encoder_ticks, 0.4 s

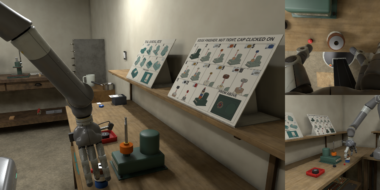R joints -53 8 -34 137 -7 35 103, 423 117 85, 12 -2 -99, -8 -100 1, 113, tips 0 -73 176, 30 125 157, 0 64 178, -30 125 157. Torso joints 705. Camera 264 -660 543, 42 88 -23, 90 -43 0
1447,2138,1662,3602,1968,2450,3225,113,0,-73,176,30,125,157,0,64,178,-30,125,157,705

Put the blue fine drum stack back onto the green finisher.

1499,2175,1692,3624,2060,2474,3111,82,0,-60,176,30,124,157,0,44,179,-30,125,157,706
